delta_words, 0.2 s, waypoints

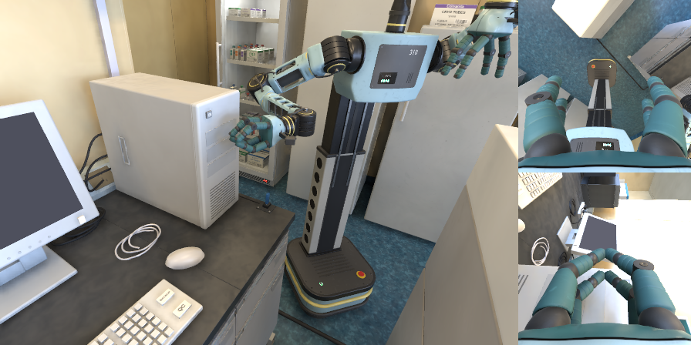R -43 282 661, -86 5 -52, -3 -100 -5, 0, tips 19 -5 132, 19 7 132, -19 6 131, -19 -7 131. L 539 99 720, 0 100 0, -96 0 -28, 112, tips 19 66 131, 19 -66 131, -19 -66 131, -19 66 131. Camera 612, 2 50 87, 100 -5 0

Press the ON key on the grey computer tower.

R left 29 up 35 away 5 tipnear 3 tipleft 2t500505498i500492497m500497498r500503498 L right 0 tipaway 0
